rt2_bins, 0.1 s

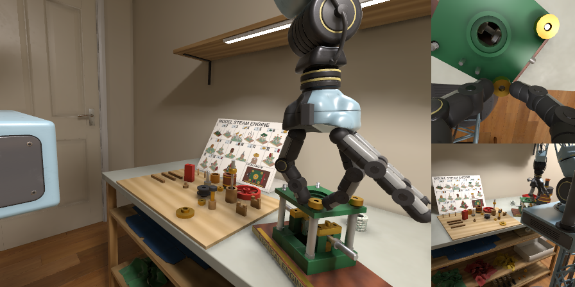R 508 -250 964, 0 -9 -100, 1 -100 9, 18, tips 0 -23 175, 30 125 157, 0 18 177, -30 126 156. Camera 132 -349 1096, 73 66 -15, 68 -74 5

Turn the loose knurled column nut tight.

0 128 128 128 128 128 128 250 128 119 132 128 128 128 128 136 132 128 128 128
